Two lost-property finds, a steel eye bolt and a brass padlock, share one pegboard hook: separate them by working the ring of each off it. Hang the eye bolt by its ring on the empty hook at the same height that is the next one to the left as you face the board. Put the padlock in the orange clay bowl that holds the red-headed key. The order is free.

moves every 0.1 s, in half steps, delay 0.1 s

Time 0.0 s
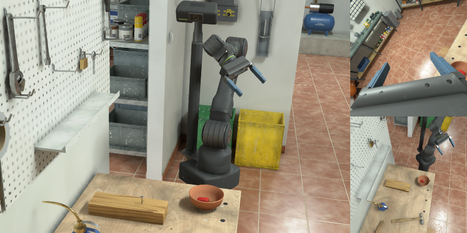C521 R580632673560553441421529446110

hold
R494500498498498506500
R486502497497498514500
R472506493493494524500
R460508491489490538500
R446510488488488548500
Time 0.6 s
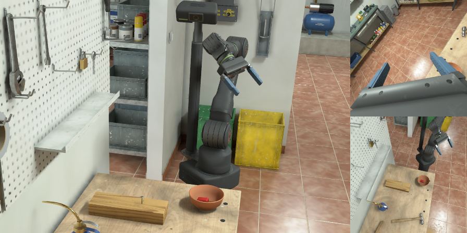C521 R576633672555559440420515442110

R438508488488484556500
R430510489490478562500
R428508491492476564500
R428506489496474564500
R428504491498472564497
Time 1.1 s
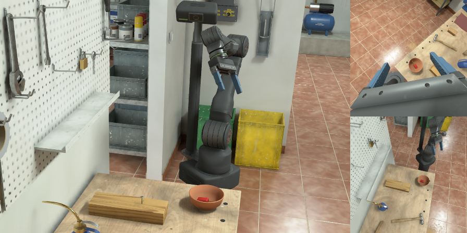C521 R558635669528576442438468428110

R426504493502468564500
R426502495506466564490
R426502493510466562500
R426500495514466562482
R428496497518464559500
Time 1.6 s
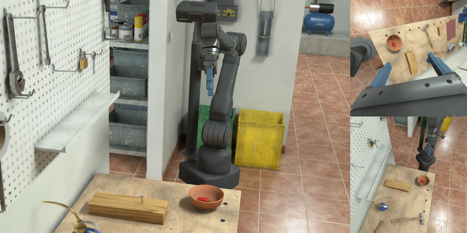C521 R538636667497586450490450414092

R426494497520462559493
R426494497524462557500
R426494497528462557492
R426492497532460555500
R428488499536460553493
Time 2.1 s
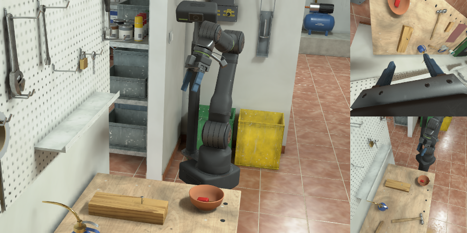C521 R517634666466586462544479413077

R430488499540462551500
R430488499542462551492
R432486498546462548500
R430484499550462546493
R432482498552464544500
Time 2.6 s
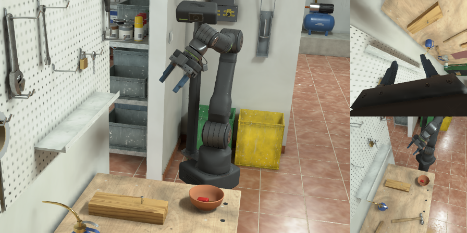C521 R498630665439576477570537439055

R434482498554464542492
R436482496557466540500
R438480496557468540493
R436478496561468538500
R438478498563472536494
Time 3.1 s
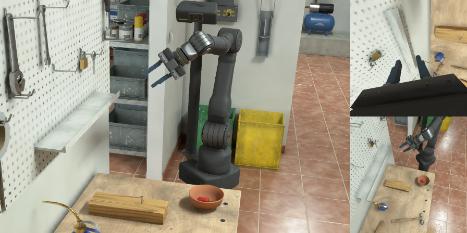C521 R480625665419558489558581494040

R438478494567474536500
R442478494569476534500
R442478494569478534500
R442478494571478533500
R446478494573482529500
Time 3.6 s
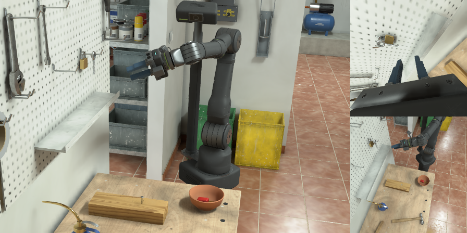C521 R463619663406533498526577559034

R446478492575486529500
R450478492571488527500
R454482494565490524500
R460484493559492522500
R468488493549496518500
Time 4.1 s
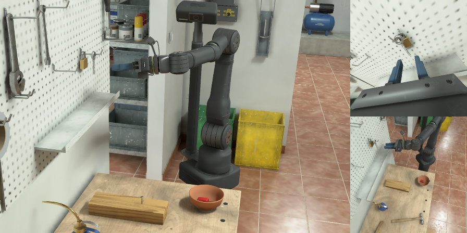C521 R449613661400510500503525597034

R478490495537498515500
R486494497524498509500
R492498498512498506500
R496500500504500502500
hold
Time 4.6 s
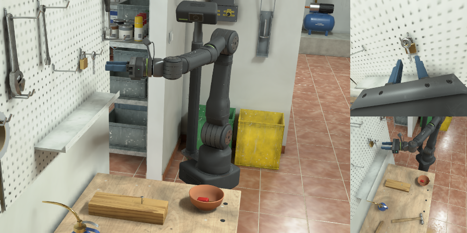C521 R445612660400500499499500600034

hold
hold
R492500500
R482502501
R468504501
R458504502
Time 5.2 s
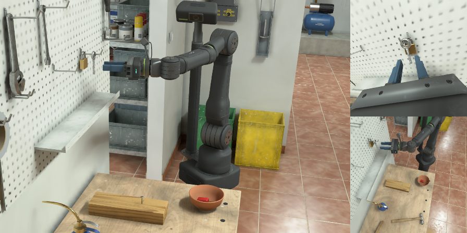C521 R442612660400500500500500600034

R456504500
R460502499
R470502501
R480500501
R490498500
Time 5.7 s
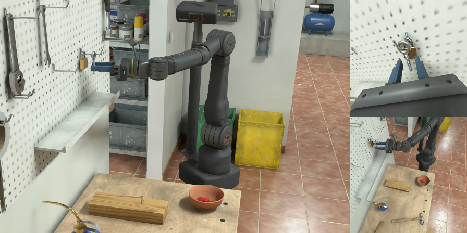C521 R432613661400500499499500600034

hold
hold
R500502500500500500466
hold
R500500500
hold
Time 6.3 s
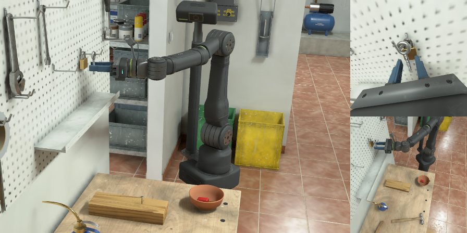C521 R431613661400500500500500600028

hold
hold
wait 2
R506498498498498496500
R510496496496496492500
R514494496496494486500
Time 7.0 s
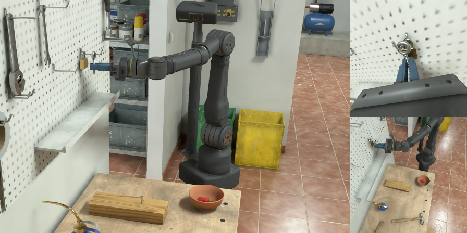C521 R431612660400501499499500600007

R518496495495492480500
R520498497495490478500
R520500495497490478500
R520498497497492478500
R520500497497492476500
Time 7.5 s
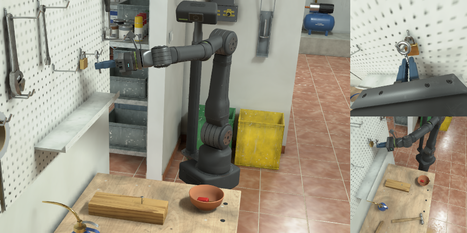C521 R436612659402518491492505600007

R518498497497492476500
R518496497497492478500
R518494497499492478500
R516490497499492478500
R514488498499494484500
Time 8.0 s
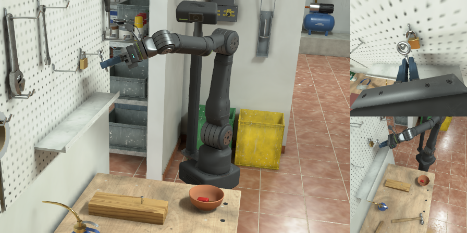C521 R441611658409538484486510599007

R512486498500496490500
R510482498
R510482500
R514480498
R520476493
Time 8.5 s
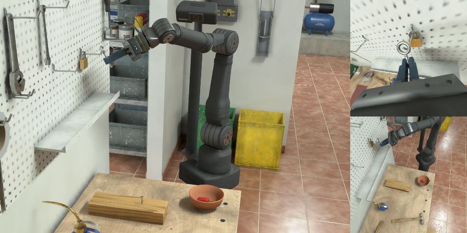C521 R444607658413546480484511598007

R523476481
R523480463
R514484435
R503488414
R492492400
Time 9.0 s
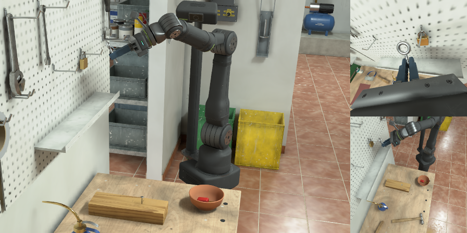C521 R450601650413546480484511598007

R486496398
R482498397
R476500393
R470504399
R469508405
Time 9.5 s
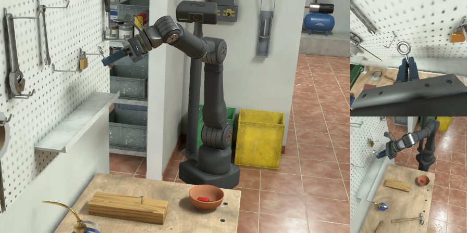C521 R446600621414546481484511598007

R465510417
R464514437
R469512461
R475510483
hold
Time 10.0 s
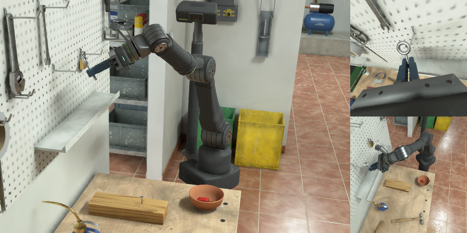C521 R437603602413546481484511598007

R496504500
hold
hold
R500498500
hold
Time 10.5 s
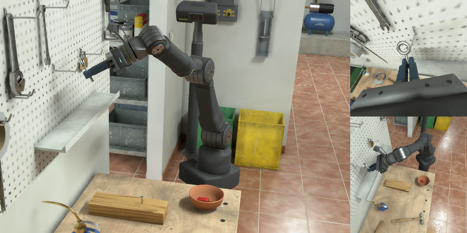C521 R435604601413546480484511598007

hold
hold
R494508500
R488516500
R486520501
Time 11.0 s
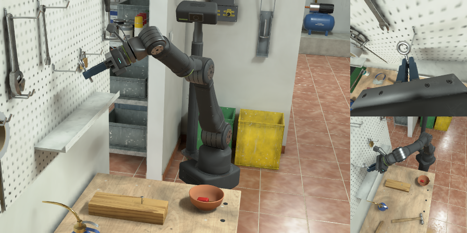C521 R434605601413546480484511598007

R488518502
R490518502
R490516502500502502500
R490514500500504506500
R488510500500504512500
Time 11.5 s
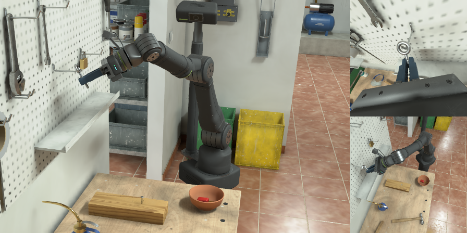C521 R431610602413545481485511598007

R488508500501504516500
R486506502501506518500
R484504503503508520500
R482504503503508520500
R480502503503508522500
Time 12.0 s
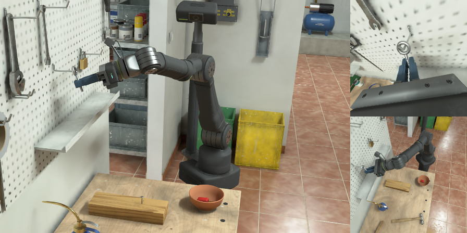C521 R427612602406531487489508599007

R478500505501508522500
R478500503503508522500
R476500505505508524500
R478502505503508524500
R482502505503506520500
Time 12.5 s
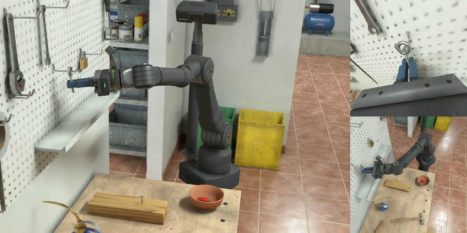C521 R421612604401510495495503600007

R486504502502504514500
R488504502502504510500
hold
R498502500
hold
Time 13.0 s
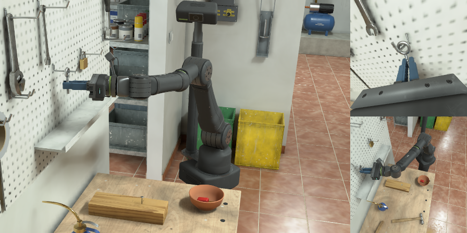C521 R418613604400500498498501600007

hold
R500500500500500500524
hold
hold
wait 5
R512500502
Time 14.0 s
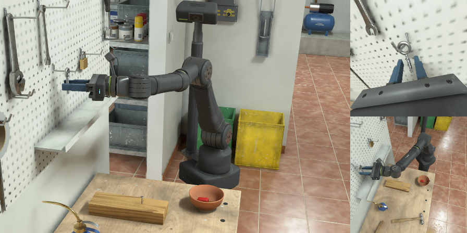C521 R418613604400500498498501600031

R526500503
R542498502500502498500
R556500508500504496500
R569498528500506494500
R572494551500510492506
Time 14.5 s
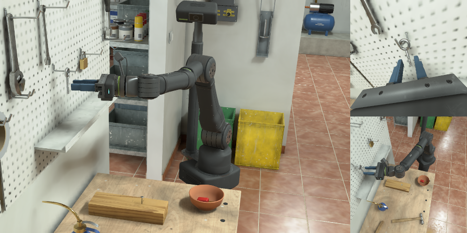C521 R427613605400501499499501600031

R565492570500512490500
R555492582500514490516
R543488593500514490500
R534490599500514488525
R522490599500514488500
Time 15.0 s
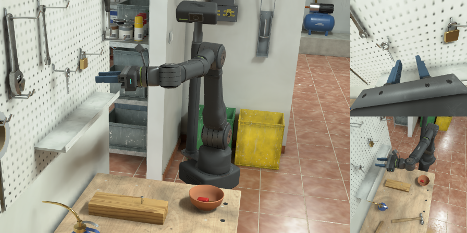C521 R443610624401509510510501600047

R512492600500512490504
R498494600500510492500
R485496595
R471498575500504498500
R464502555
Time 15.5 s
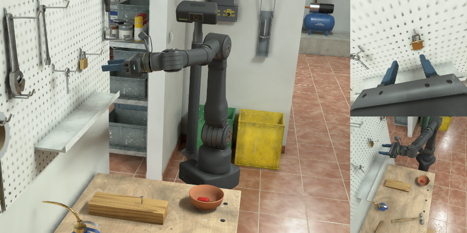C521 R445608651403517518519500598060

R467504527
R477502515
R486502504
hold
hold
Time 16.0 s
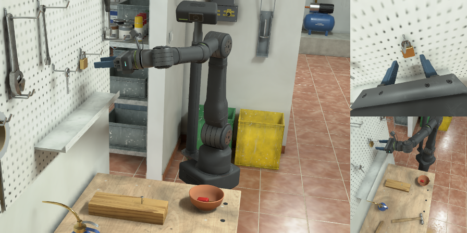C521 R438609660403517520520500598060

R500500500
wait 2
R490502502
R480504505
R468506507
R460508507
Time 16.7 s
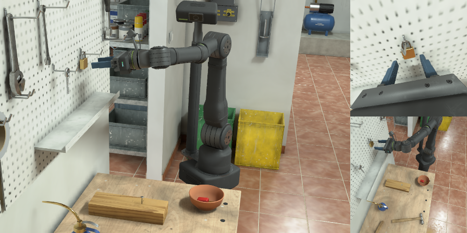C521 R435610660403517520520500598060

R458508507
R460506507
R470506507
R482504505
R492502502
